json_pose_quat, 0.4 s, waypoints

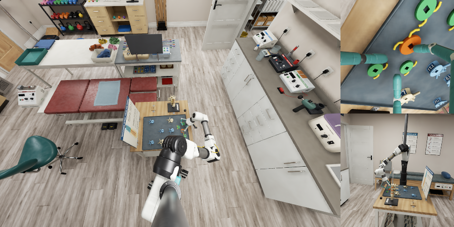R 28 -560 819, 34 16 -93, 77 53 37, 47, tips 0 -25 168, 34 22 199, -21 12 167. Base. Head -69 61. Camera -10 -70 2031, 17 -44 -88, -94 -35 0
{"arm": {"position": [0.028, -0.560, 0.819], "rotation": [0.115, 0.462, 0.866, 0.152], "gripper": 0.047, "thumb": [0.000, -0.025, 0.168], "index": [0.034, 0.022, 0.199], "middle": [-0.021, 0.012, 0.167]}, "base": [0.000, 0.000, 0.000], "head": [-1.208, 1.072]}

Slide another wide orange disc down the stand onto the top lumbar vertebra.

{"arm": {"position": [0.045, -0.549, 0.818], "rotation": [0.116, 0.461, 0.867, 0.150], "index": [0.034, 0.021, 0.199], "middle": [-0.021, 0.012, 0.168]}}
